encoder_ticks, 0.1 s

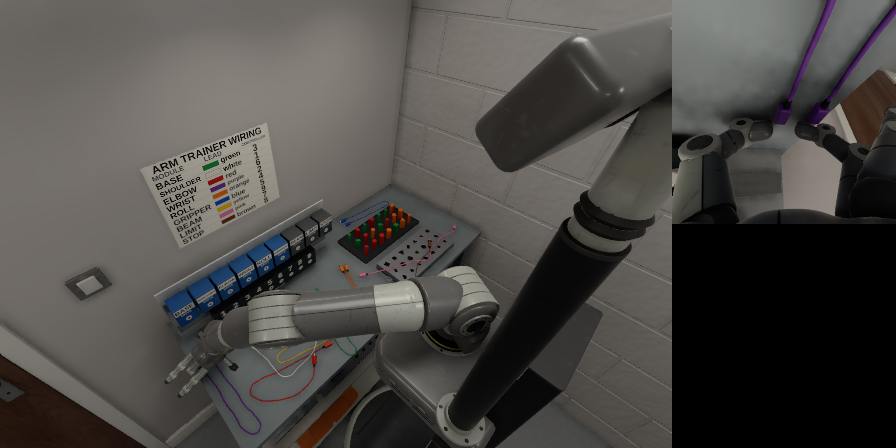R joints -60 78 -28 78 -81 -11 46, 643 457 8, 46 21 -86, -25 96 9, 26, tips 0 -26 157, 30 125 157, 0 24 160, -30 124 157. Torso joints 965. Base. Camera -52 457 1084, 55 -50 -67, -68 -73 -2
1366,2936,1732,2934,1122,1921,2571,26,0,-26,157,30,125,157,0,24,160,-30,124,157,965,0,0,2048

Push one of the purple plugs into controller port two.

1338,2929,1722,2972,1249,1915,2466,26,0,-26,158,30,125,157,0,24,160,-30,124,157,965,0,0,2048
